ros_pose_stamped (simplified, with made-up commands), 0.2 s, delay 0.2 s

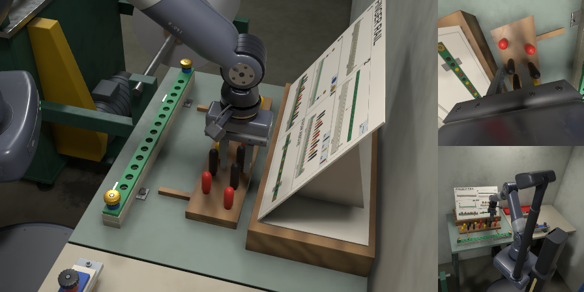R 557 -150 91, 0 -1 -100, -92 40 -1, 34. Base. Camera 389 -804 745, 15 72 -67, 99 -16 4
pose: {position: {x: 0.5574, y: -0.1497, z: 0.0905}, orientation: {x: 0.548, y: -0.836, z: 0.005, w: 0.001}}
gripper: {position: 0.0338}
base: {forward: 0.0000, left: 0.0000, turn_left: 0.000}

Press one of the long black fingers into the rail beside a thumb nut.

pose: {position: {x: 0.5575, y: -0.1500, z: 0.0673}, orientation: {x: 0.548, y: -0.836, z: 0.005, w: 0.001}}
base: {forward: -0.0002, left: 0.0000, turn_left: 0.000}
